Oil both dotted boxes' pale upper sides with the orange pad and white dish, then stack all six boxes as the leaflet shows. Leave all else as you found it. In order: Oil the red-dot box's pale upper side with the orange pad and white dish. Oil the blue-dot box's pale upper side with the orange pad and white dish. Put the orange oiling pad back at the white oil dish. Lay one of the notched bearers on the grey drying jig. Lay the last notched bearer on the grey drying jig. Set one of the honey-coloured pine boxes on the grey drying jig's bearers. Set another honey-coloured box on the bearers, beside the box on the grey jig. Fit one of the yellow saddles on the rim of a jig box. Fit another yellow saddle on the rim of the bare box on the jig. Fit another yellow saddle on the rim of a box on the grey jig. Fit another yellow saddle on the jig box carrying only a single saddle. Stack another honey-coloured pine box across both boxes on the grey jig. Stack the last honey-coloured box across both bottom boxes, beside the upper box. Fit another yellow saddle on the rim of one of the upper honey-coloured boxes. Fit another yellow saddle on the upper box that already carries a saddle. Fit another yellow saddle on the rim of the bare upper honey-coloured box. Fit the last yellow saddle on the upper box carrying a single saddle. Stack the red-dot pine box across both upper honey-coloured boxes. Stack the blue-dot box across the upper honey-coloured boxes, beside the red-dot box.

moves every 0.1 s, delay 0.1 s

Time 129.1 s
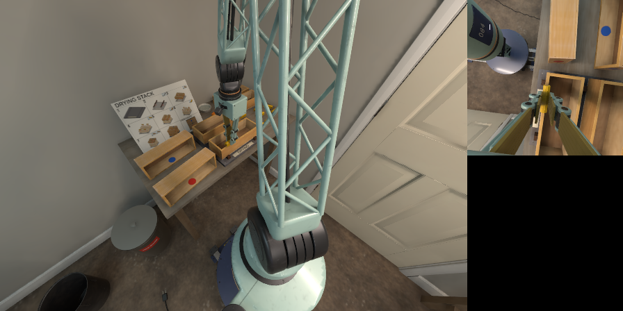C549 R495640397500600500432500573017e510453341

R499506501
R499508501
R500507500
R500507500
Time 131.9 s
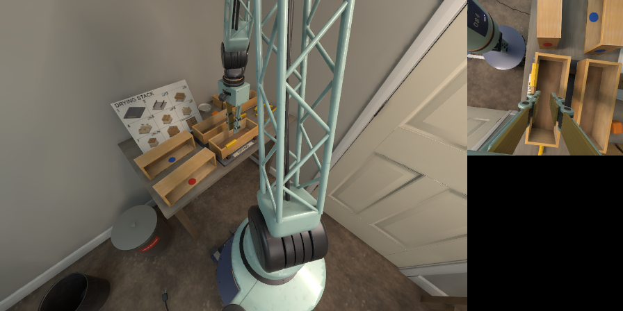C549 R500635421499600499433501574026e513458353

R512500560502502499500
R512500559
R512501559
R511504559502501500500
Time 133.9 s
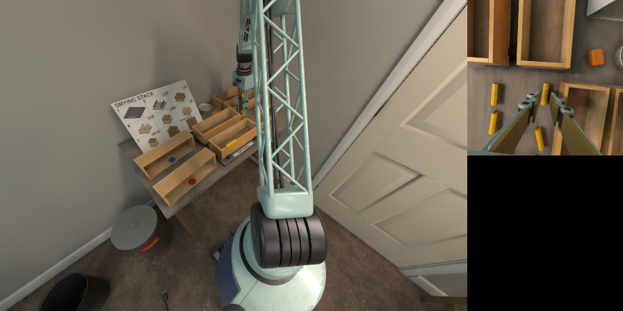C549 R514656491500600500438500578026e519495401

R504521502
R502525501
R501522500
R500515500
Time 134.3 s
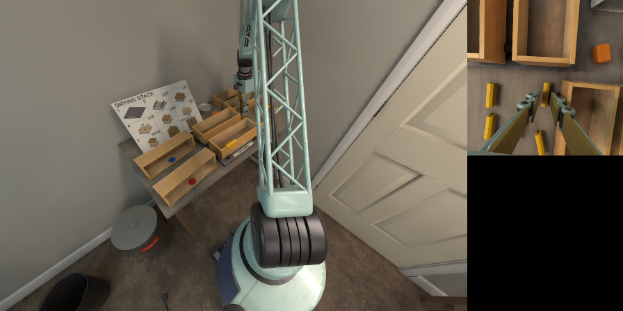C549 R516665491500600499438501579029e520501405

R500506500
hold
hold
R500500500500500500483
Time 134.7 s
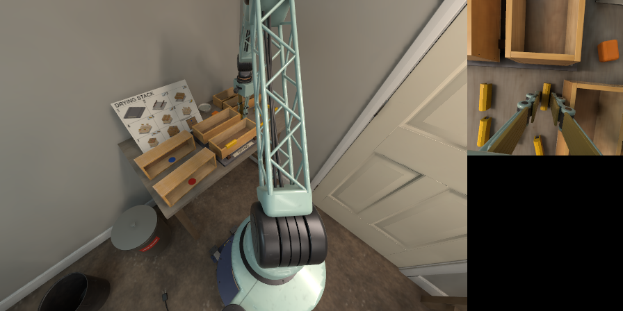C549 R516667492500600500438500579029e520502406

hold
hold
hold
hold
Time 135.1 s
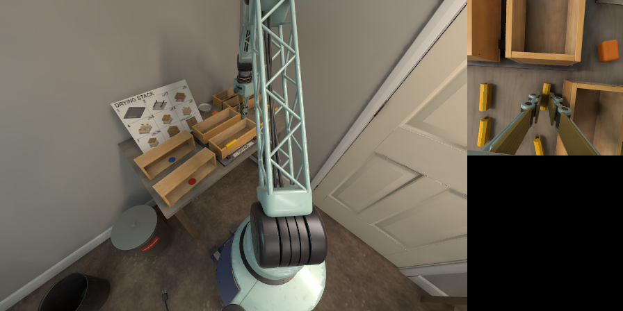C549 R516667492500600500438500579017e520502406

R500500500500500500493
hold
R500500500500500500504
hold
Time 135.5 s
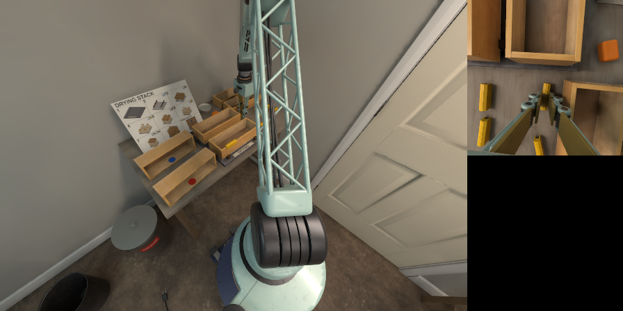C549 R516668492500600500438500579017e520502406

hold
hold
hold
hold
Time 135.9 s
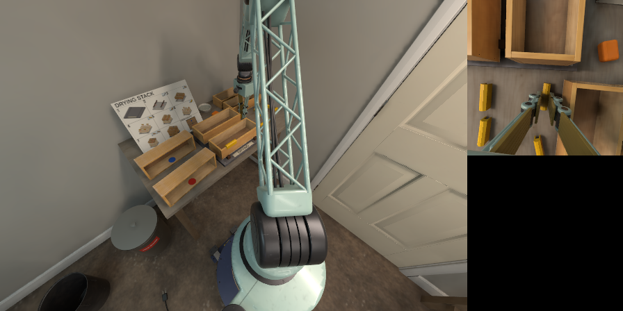C549 R516668492500600500438500579017e520502406

R500491500
R500480499
R498462498500499500500
R496452497
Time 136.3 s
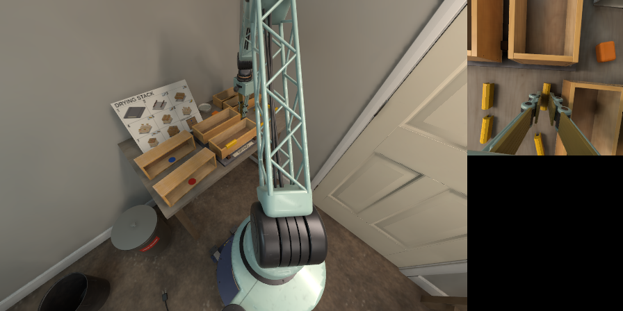C549 R516664491500600500438500579017e520499404

R490445493499499500500
R483449488499499500500
R471464480499498500500
R462480473
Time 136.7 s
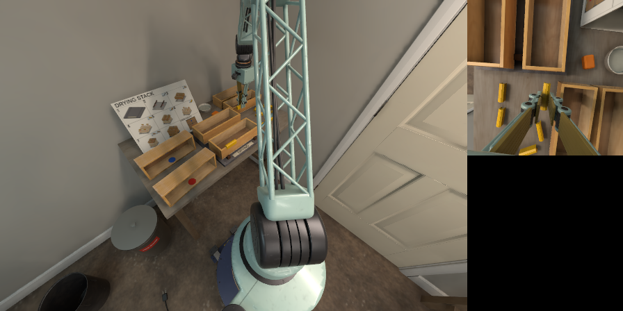C549 R510641488500600501437499578017e517485391

R455494469499499500500
R452498467499498500500
R452501466
R452500465499498501500
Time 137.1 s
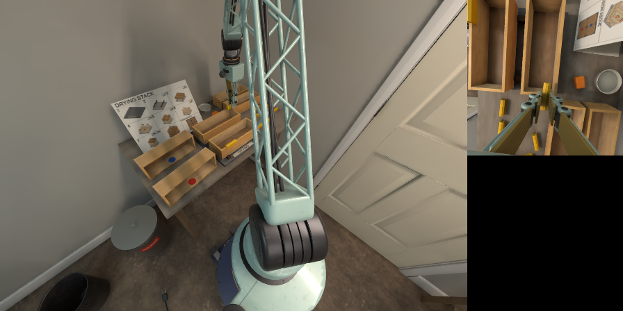C549 R494638477501600501435500576017e509480384

R452500465
R451500465498499502500
R451500466498499501500
R452501466498498501500
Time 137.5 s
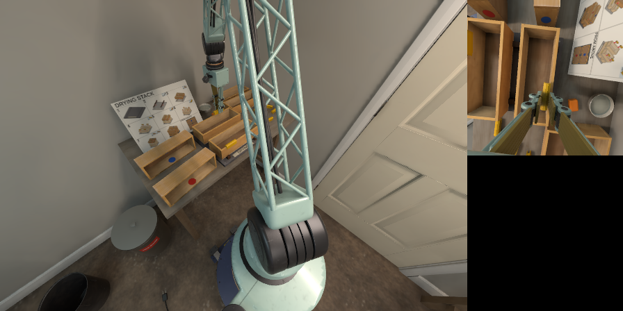C549 R472638461501600501434500575017e495474374

R456502469
R461503473499499502500
R473505481
R485507488
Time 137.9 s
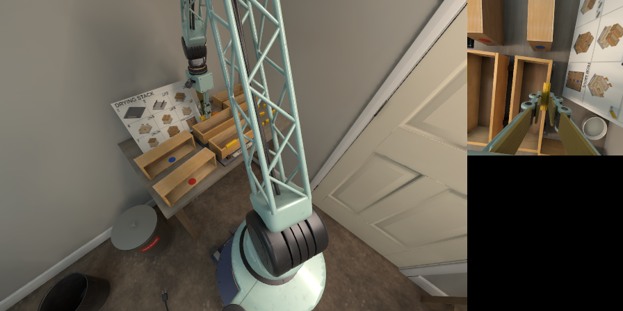C549 R454639449501600501432500574017e486473369

R494506496
hold
hold
hold
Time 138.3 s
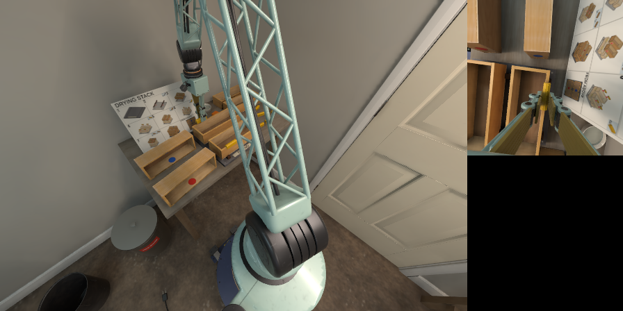C549 R452640447500600500432500574017e486473369

hold
hold
hold
R499503500
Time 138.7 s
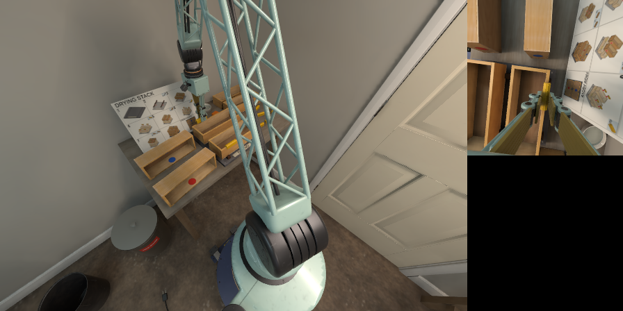C549 R452640447500600500432500574017e486473369

R499506501
R499508501
R500507500
R500507500
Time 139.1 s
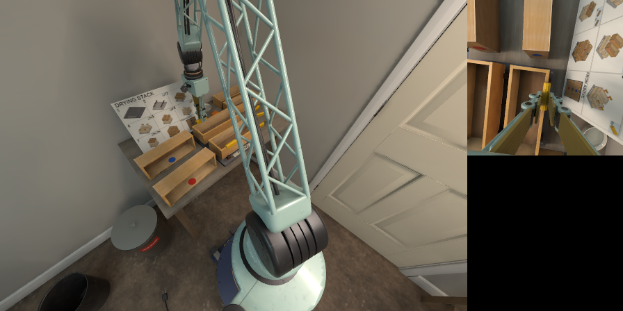C549 R451642447500600500432500574017e485474370

R500508500501500500500
R500507500
R500504500
hold
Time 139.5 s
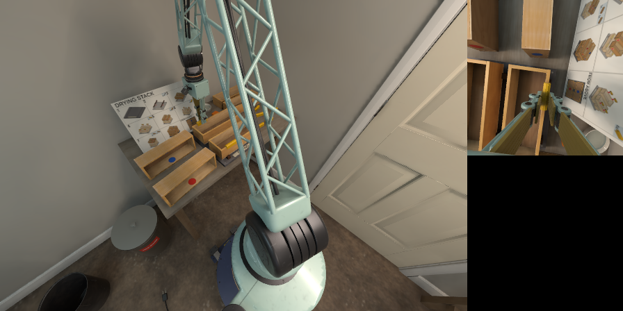C549 R451645447500600501432499573017e485475372

hold
R500501500500500500515
hold
hold
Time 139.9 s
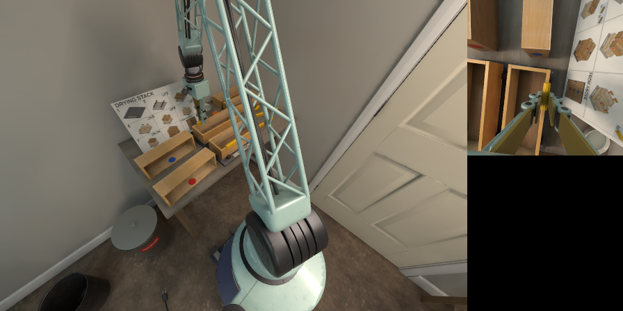C549 R451645447500600500432500573017e485476372

hold
hold
hold
hold
